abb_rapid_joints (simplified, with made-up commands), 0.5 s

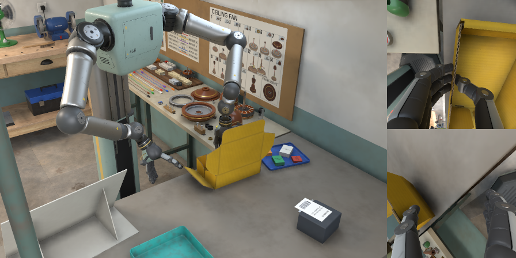R joints 42 46 -120 117 29 -55 -117, 347 -114 842, 52 23 -82, -75 -33 -57, 126, tips 0 -75 145, 23 74 146, 0 74 146, -23 74 147. L joints 73 30 -113 91 -58 -14 -53, 469 162 857, 0 -1 -100, 93 -37 1, 0, tips 0 11 144, 23 -4 146, 0 -4 146, -23 -4 145. Torso joints 902. Base. Camera 1298 -1147 1834, -53 69 -48, 79 61 0
T_ROB_R: MoveAbsJ [42.4,46.3,-120.1,117.2,29.4,-55.0,-117.1], v10, fine, tool0;
T_ROB_R: g_MoveTo 126.1;
T_ROB_R: Set_thumb [0.0,-74.7,145.0];
T_ROB_R: Set_index [23.0,74.4,146.5];
T_ROB_R: Set_middle [0.0,74.4,146.2];
T_ROB_R: Set_ring [-23.0,74.4,146.5];
T_ROB_L: MoveAbsJ [73.5,30.3,-113.3,91.0,-57.6,-14.5,-52.7], v10, fine, tool0;
T_ROB_L: g_MoveTo 0.0;
T_ROB_L: Set_thumb [0.0,11.0,143.7];
T_ROB_L: Set_index [23.0,-3.7,145.8];
T_ROB_L: Set_middle [0.0,-4.4,145.7];
T_ROB_L: Set_ring [-23.0,-4.2,145.2];
Set_torso [901.8];
Set_base [0.0,0.0,0.0];

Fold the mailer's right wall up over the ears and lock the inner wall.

T_ROB_R: MoveAbsJ [48.7,48.8,-117.6,119.6,17.9,-47.5,-117.0], v150, fine, tool0;
T_ROB_R: g_MoveTo 102.5;
T_ROB_R: Set_thumb [0.0,-60.2,145.2];
T_ROB_R: Set_index [23.0,58.1,146.8];
T_ROB_R: Set_middle [0.0,57.8,146.6];
T_ROB_R: Set_ring [-23.0,58.0,146.9];
T_ROB_L: MoveAbsJ [73.2,30.3,-113.4,90.4,-57.2,-14.3,-53.2], v10, fine, tool0;
T_ROB_L: Set_thumb [0.0,-7.2,133.8];
T_ROB_L: Set_index [23.0,8.8,139.8];
T_ROB_L: Set_middle [0.0,3.3,142.2];
T_ROB_L: Set_ring [-23.0,6.4,139.9];
Set_base [0.1,0.1,0.0];
